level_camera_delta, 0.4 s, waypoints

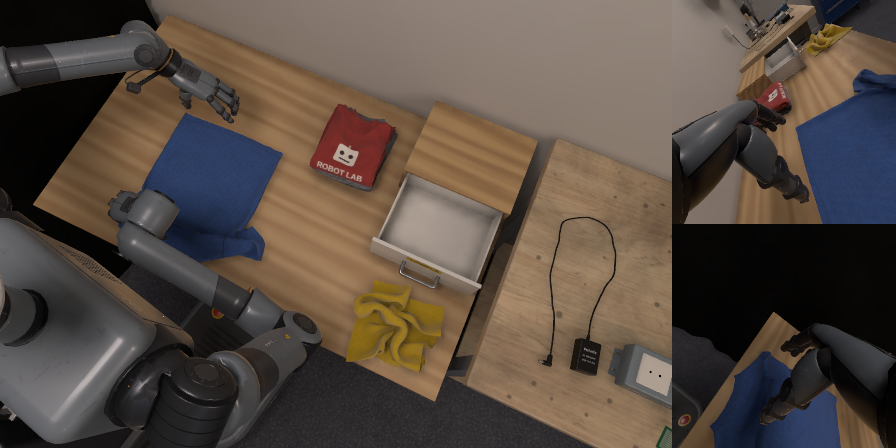R -444 1011 321, -3 100 2, -89 -3 46, 92, tips 16 -8 123, 28 98 126, 6 102 125, -18 102 121. L -313 1013 618, 3 100 -2, -96 3 26, 96, tips 17 11 122, 29 -104 124, 6 -105 125, -18 -105 121. Base. Camera 1196, 0 95 30, 100 0 0

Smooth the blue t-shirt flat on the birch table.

R499605500500500500501t500500500i500504499m500500500r500500501 L500605500t500500500i500500500m500500500r500500500 B500500500
